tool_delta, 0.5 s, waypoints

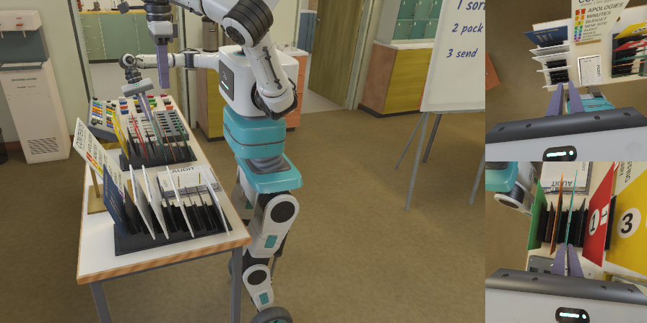R -403 576 1417, 33 91 -23, -91 24 -34, 6. L -214 273 939, 0 100 0, -35 0 94, 14. Base. Camera 1540, 1 49 87, 100 -3 0

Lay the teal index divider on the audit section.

R504499488500500500494 L500499500500499500500 B500500500
